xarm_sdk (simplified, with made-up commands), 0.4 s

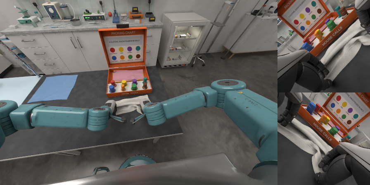R 401 -73 16, 1 0 -100, 100 0 1, 15, tips 16 30 125, 21 59 126, 4 60 126. L 418 98 16, 5 0 -100, -100 0 -5, 13, tips 15 -33 124, 21 -62 126, 4 -60 125. Base. Head -8 52. Camera 155 -10 523, 61 -9 -79, -14 -99 0
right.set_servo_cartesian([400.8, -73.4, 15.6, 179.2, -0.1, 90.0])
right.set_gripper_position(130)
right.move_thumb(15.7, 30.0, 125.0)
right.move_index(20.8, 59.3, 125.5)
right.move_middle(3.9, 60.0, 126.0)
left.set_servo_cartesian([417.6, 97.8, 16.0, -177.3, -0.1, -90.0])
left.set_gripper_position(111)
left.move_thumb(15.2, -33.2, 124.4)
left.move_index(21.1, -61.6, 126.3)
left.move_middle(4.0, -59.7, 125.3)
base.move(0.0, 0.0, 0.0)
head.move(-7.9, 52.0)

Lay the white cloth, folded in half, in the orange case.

right.set_servo_cartesian([396.2, -74.1, 12.3, 178.3, 0.0, 90.1])
right.set_gripper_position(0)
right.move_thumb(14.7, 39.2, 124.5)
right.move_index(20.8, 50.4, 125.6)
right.move_middle(3.9, 57.2, 126.0)
left.set_servo_cartesian([410.0, 98.2, 11.6, -176.8, 0.0, -90.3])
left.set_gripper_position(13)
left.move_thumb(15.2, -39.2, 124.5)
left.move_index(20.9, -59.6, 125.4)
left.move_middle(4.0, -52.5, 125.6)
base.move(0.1, 0.0, 0.0)
